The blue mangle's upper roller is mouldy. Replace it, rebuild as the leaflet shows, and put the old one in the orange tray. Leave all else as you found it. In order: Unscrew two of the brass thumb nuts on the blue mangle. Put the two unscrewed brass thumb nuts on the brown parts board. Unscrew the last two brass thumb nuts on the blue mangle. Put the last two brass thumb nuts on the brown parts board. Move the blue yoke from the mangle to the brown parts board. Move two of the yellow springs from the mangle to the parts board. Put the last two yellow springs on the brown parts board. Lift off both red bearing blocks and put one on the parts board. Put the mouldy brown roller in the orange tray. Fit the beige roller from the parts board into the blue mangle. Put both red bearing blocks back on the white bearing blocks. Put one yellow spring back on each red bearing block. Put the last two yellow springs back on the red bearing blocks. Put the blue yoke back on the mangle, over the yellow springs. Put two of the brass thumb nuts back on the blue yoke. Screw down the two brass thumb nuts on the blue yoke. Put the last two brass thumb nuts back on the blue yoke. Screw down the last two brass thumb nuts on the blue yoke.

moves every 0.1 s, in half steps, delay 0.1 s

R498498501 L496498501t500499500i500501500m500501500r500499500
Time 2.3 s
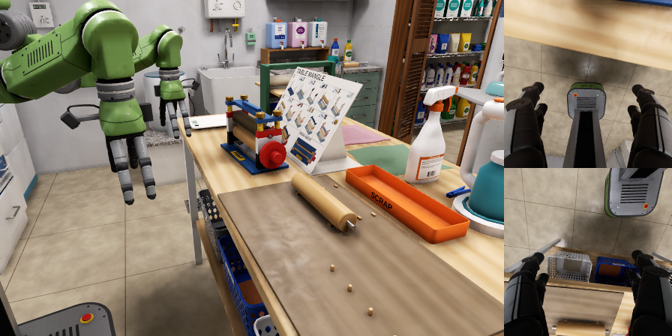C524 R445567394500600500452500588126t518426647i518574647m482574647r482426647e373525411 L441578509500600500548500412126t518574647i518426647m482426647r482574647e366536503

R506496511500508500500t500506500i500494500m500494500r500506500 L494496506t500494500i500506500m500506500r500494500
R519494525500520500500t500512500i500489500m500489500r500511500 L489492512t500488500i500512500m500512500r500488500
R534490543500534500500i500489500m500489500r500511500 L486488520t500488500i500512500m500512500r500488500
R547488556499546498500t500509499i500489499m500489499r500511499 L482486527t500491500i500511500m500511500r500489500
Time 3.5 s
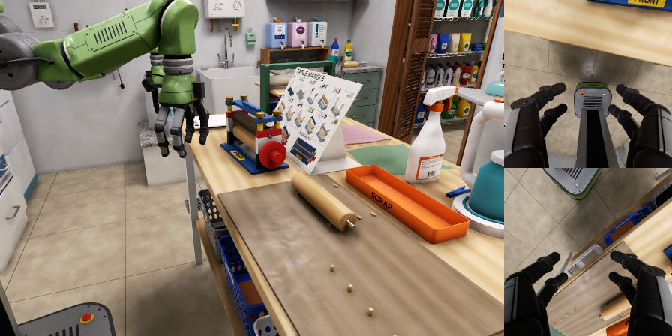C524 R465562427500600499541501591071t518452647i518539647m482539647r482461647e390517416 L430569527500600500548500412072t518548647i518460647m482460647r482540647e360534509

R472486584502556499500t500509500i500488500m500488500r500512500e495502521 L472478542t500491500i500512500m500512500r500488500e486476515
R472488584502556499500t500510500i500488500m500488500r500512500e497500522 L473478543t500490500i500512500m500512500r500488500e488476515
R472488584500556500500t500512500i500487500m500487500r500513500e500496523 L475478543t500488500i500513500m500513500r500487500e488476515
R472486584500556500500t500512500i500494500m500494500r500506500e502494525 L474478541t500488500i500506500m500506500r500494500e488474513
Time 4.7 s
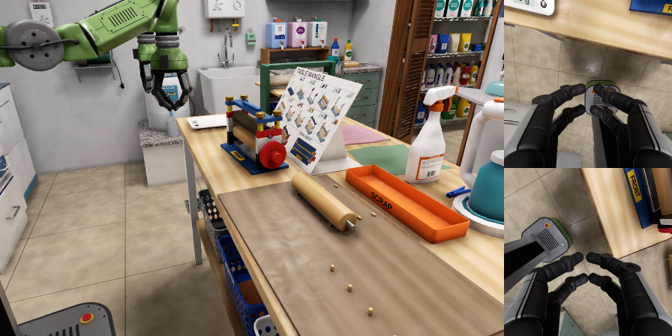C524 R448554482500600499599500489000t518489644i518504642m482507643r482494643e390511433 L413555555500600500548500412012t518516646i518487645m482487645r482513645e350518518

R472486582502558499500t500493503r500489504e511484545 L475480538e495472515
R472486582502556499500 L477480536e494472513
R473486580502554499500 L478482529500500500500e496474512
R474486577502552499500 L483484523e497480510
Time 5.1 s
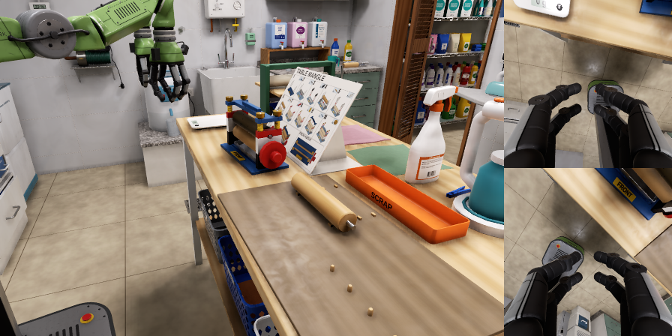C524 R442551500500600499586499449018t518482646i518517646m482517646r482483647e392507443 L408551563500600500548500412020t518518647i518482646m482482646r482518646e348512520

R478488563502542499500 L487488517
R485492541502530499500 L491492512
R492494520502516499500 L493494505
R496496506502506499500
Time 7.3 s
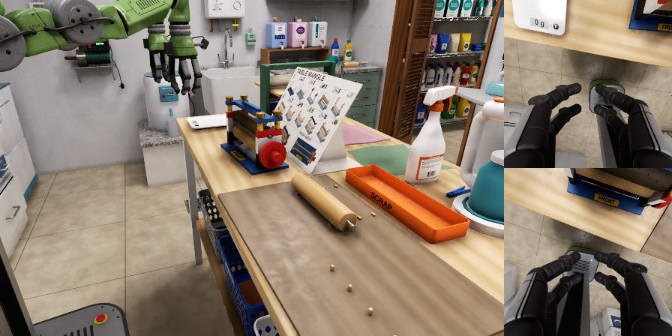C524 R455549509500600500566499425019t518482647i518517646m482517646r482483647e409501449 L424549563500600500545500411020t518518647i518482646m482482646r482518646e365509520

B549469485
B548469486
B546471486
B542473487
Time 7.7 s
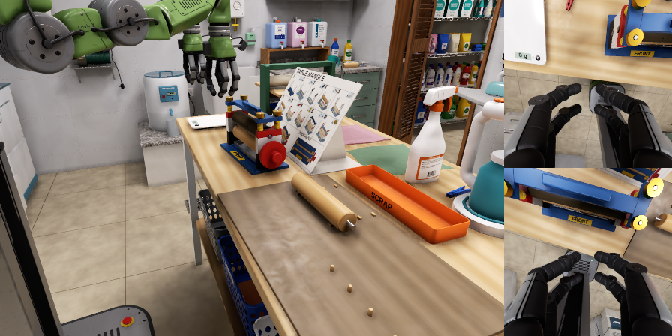C524 R483549501500600499563500422019t518482647i518517646m482517646r482483647e434501443 L455549557500600500541500409020t518518647i518482646m482482646r482518646e392509516

B536477489
B529481492
B521487494
B512493496
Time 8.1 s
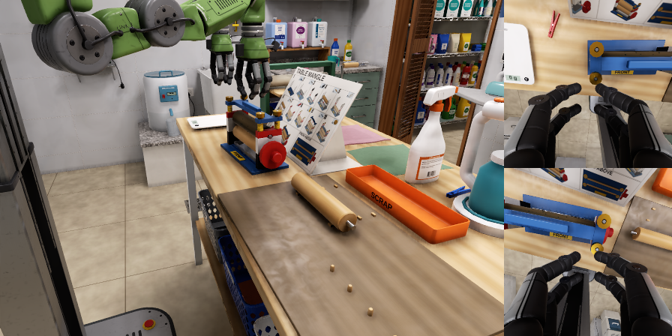C524 R504549494500600500560500420019t518482647i518517646m482517646r482483647e452501438 L478549551500600500538500408020t518518647i518482646m482482646r482518646e413509512

hold
hold
hold
hold
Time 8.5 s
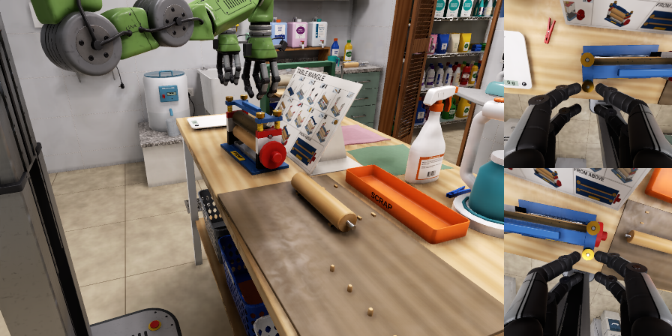C524 R507549493500600500559500420019t518482647i518517646m482517646r482483647e455501437 L481549550500600500538500407020t518518647i518482646m482482646r482518646e417509512

hold
hold
hold
hold
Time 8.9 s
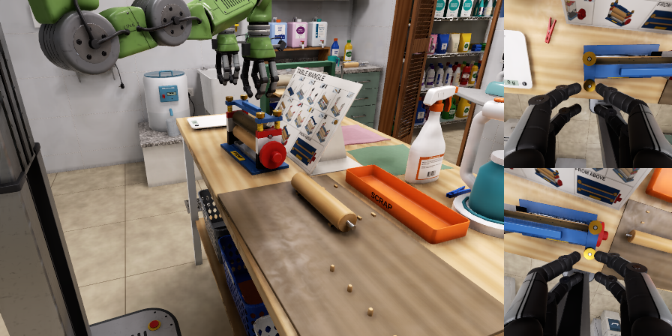C524 R507549493500600499559500420019t518482647i518517646m482517646r482483647e456501437 L481549550500600500538500407020t518518647i518482646m482482646r482518646e418509512

hold
hold
hold
hold
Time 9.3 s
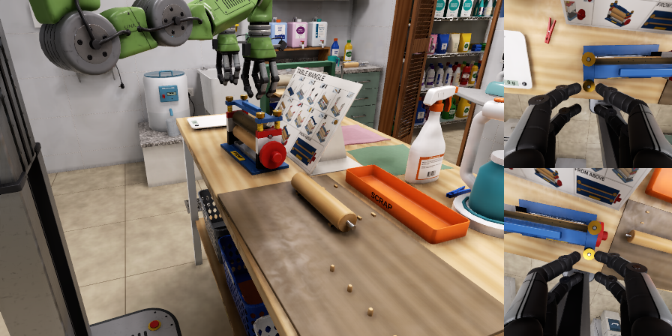C524 R507549493500600500559500420019t518482647i518517646m482517646r482483647e456501437 L481549550500600500538500407020t518518647i518482646m482482646r482518646e417509512

hold
hold
R502522495500502500500 L501520496500502500500
R502546493 L502546493500504500500e499518496
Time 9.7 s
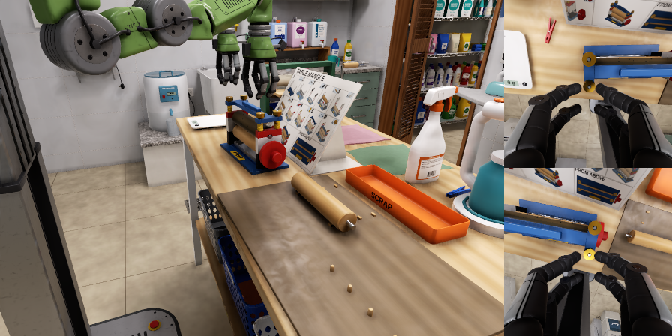C524 R507549493500600499559500420019t518482647i518517646m482517646r482483647e456501437 L481549550500600500538500407020t518518647i518482646m482482646r482518646e418509512

R500552494502502499500 L500552494
R499544496 L499544496
R499534496 L499534496e497512497
R499528498 L499526496e497502497
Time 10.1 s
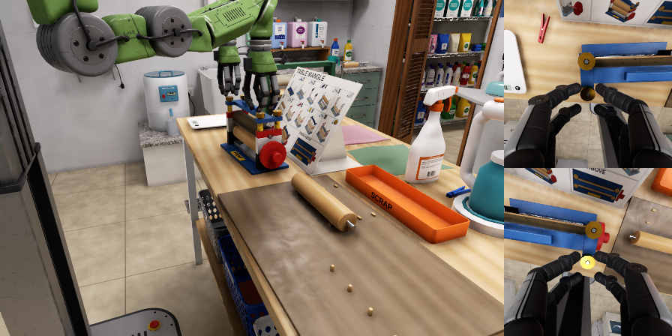C524 R508559493500600500558500419019t518482647i518517646m482517646r482483647e456506436 L482559550500600500536500407020t518518647i518482646m482482646r482518646e417513511

R499516498500500500500 L497512499e497502499
L497504499
hold
Rt500503500i500498500m500498500r500503500 Lt500497500i500502500m500502500r500498500
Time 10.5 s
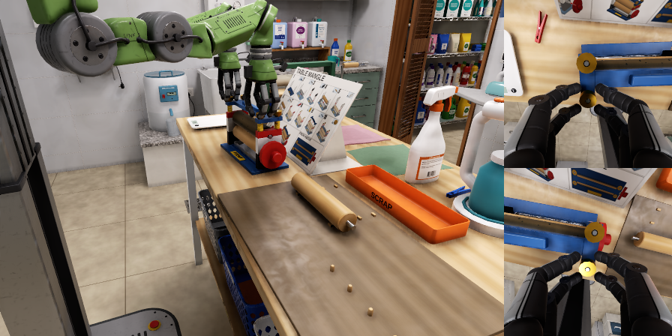C524 R508563493500600500558500419019t518482647i518517646m482517646r482483647e456508436 L482563550500600500536500407020t518518647i518482646m482482646r482518646e416514511

Rt500505500i500496500m500496500r500505500 Lt500494500i500505500m500505500r500495500
Rt500505500r500505500
Rt500505500i500495500m500496500r500505500 Lt500494500i500505500m500505500r500495500
Rt500505500i500495500m500496500r500505500 Lt500494500i500505500m500505500r500495500
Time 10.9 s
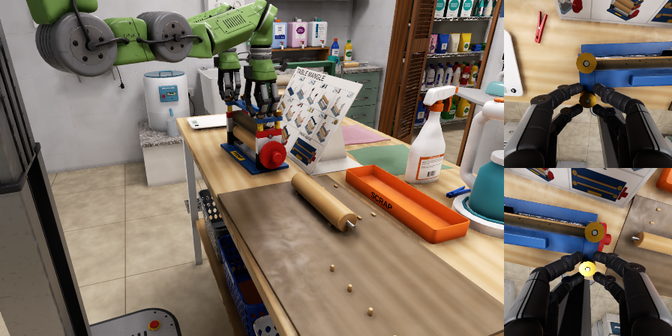C524 R508563493500600500558500419012t518486647i518515646m482515646r482486647e456508436 L482563550500600500536500407011t518513647i518486647m482486647r482514647e416514511

Rt500505500m500496500r500505500 Lt500494500i500505500m500505500r500495500
Rt500505500i500495500m500496500r500506500 Lt500494500i500505500m500505500r500495500
Rt500505500i500495500m500498500r500500499 Li500505500m500505500r500495500
Ri500495500m500501500r500500499 Li500505500m500505500r500495500
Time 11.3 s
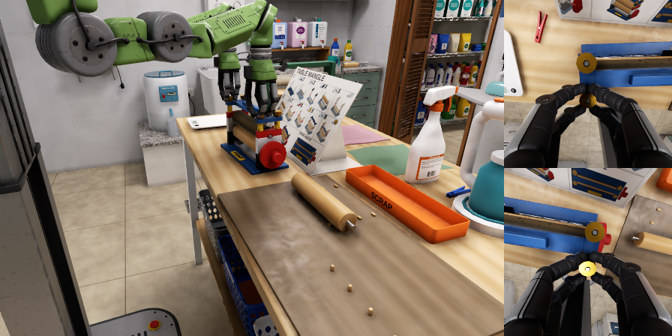C524 R508563493500600500558500419001t518492647i518510646m482511647r482490647e455508436 L482563550500600500536500407000t518506647i518491647m482490647r482509647e416514511

Rt500501499i500499499m500498499r500504498 Lt500496498i500505498m500505498r500495498
Rt500504498i500494497m500493497r500510497 Lt500492496i500510495m500510495r500490495
Rm500492497 Li500511495m500511495r500490495
Rt500504498 Lt500491496i500512495m500511495r500489495
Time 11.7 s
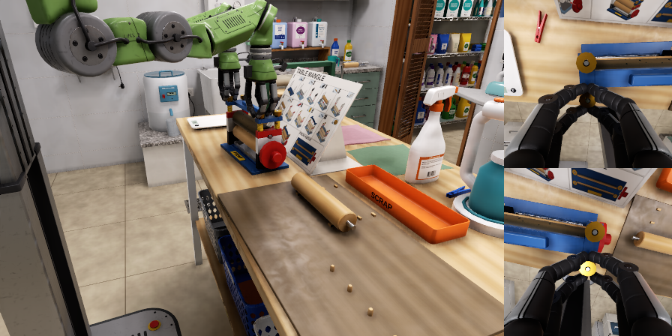C524 R508563493500600500558500419000t518494646i518507646m482509646r482492646e456508436 L482563550500600500536500407000t519503646i518494646m482494646r482506646e416514511

Rt500505498i500493497m500494498r500509497 Lt500494497
Rt500505497i500491496m500493497r500510496
Rt500506497i500490495m500491496r500511495
Rt500507497i500488495m500490496r500513494 L499500498
Rt500508496i500487494m500489495r500514493
Rt500509496m500489495 L501500497i500510495m500509496
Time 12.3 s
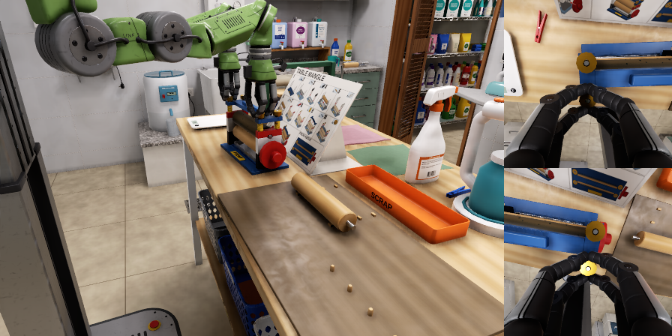C524 R507563493500600500558500419000t519495646i518507646m482506645r482494646e455508436 L481563550500600500536500407000t519502646i518495646m482496645r482504646e416514511

Ri500486494m500489495r500515493 Lt499493496i500511494m500510495r500490495
Lt499494497i500510495m500508496r500491496
R501498497500476500500 L501500497500476500500t499492497i500512495m500510495r500489495
R501498497500434500500i500486493 L501498497500434500500t500492496i500513494m500511494r500488494
R501498497500404500500 L501498497500404500500
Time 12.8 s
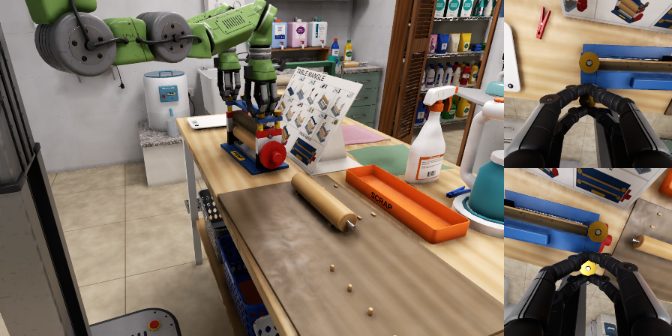C524 R507563493500600500568500427000t519495646i518507646m482506645r482494646e456509436 L481563550500600500548500412000t519503646i518496646m482496645r482503645e416514511

R501498497500394500500m500489495 L499500498500394500500t499492496i500511495m500511495r500491495
R501498497500394500500 L499500498501392502500t499490496i500512494m500513494r500489495
R501498497500394500500 L501498497501392502500
R501498497500392500500 L501500497500394500500t499489495
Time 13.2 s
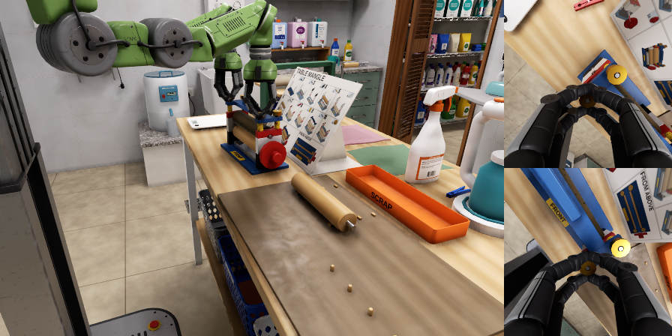C524 R508563493500600500600500495000t519495646i518506646m482506645r482494646e456511437 L482563550500600500596500472000t519503646i518496646m482496646r482502645e417518511

R499498498500392500500 L499500498500394500500m500514493r500489494
R499498498500394500500 L499500496500394500500t499496498i500507497m500508497r500496498
R501498497500394500500 L499500496500394500500t499489495i500514494m500514494r500489494
R499498498500392500500 L499500496500394500500t499495497i500508496m500509496r500494497e505502502
